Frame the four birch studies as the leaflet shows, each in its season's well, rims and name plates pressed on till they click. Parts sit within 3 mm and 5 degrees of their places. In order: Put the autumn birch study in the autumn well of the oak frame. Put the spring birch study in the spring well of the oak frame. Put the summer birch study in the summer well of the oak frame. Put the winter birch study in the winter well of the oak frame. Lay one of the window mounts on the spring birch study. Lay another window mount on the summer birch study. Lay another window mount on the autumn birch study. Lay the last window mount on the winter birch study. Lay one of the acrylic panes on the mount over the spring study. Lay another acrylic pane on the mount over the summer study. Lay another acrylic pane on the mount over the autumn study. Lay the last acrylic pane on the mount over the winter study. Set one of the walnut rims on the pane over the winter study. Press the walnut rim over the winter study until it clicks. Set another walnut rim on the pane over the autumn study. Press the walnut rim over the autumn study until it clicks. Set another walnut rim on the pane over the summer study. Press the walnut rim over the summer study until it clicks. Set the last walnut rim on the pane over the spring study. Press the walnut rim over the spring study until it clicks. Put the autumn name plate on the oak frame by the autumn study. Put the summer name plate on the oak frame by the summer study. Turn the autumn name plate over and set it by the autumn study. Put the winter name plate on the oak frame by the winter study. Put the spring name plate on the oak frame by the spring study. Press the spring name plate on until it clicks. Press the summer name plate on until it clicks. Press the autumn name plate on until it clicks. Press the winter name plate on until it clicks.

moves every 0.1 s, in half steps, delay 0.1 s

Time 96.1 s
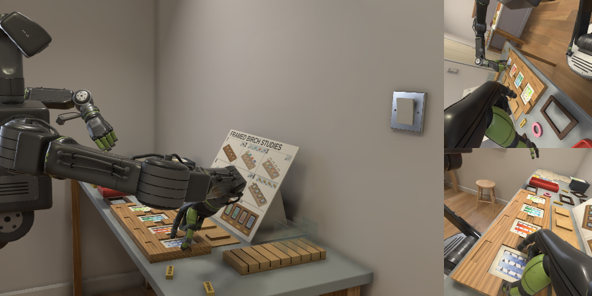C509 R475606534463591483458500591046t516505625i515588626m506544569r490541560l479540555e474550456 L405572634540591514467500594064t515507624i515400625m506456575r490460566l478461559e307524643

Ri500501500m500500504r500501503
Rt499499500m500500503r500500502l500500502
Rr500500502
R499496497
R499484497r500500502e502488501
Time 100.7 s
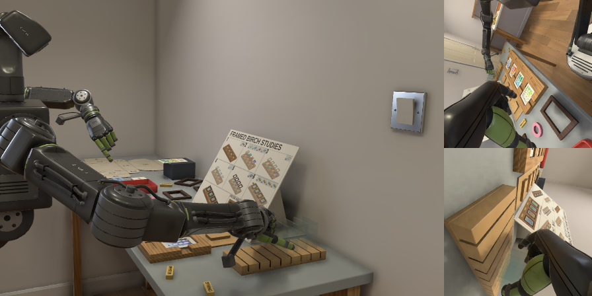C509 R540600522578549539456499590049t515503625i515590626m506544574r490541566l479539559e460559434 L405572634540591514467500594064t515507624i515400625m506456575r490460566l478461559e307524643

Rt500500499i500499500
Rt500501500i500498500m500500498r500500498l500500499
Rm500500497r500500497l500500498
Rt500504500i500496500m500500497r500500497l500500497
Rm500500497r500500497
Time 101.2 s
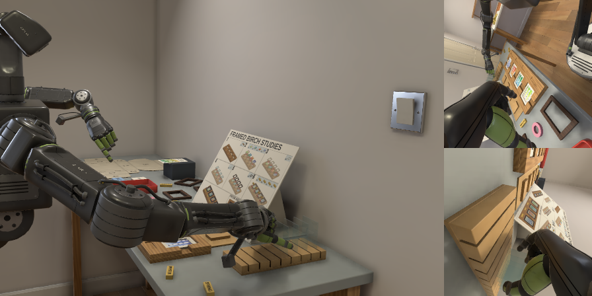C509 R540600522578549539456499590042t515507625i515584626m506544572r490541565l479539558e460559434 L405572634540591514467500594064t515507624i515400625m506456575r490460566l478461559e307524643

Rt500504500m500500497l500501498
Ri500496500r500501498
hold
R500496500
R500484500
R496470498
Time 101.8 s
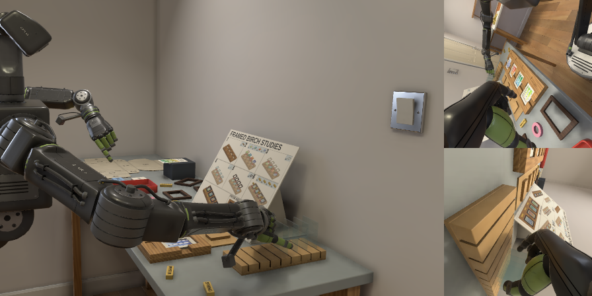C509 R540600522578549539456499590041t515508625i515584626m506544569r490541561l478540555e460559434 L405572634540591514467500594064t515507624i515400625m506456575r490460566l478461559e307524643

R481460493497498505500
R462458491495500511500
R436470486492502518500
R413482484488500525500e477446463
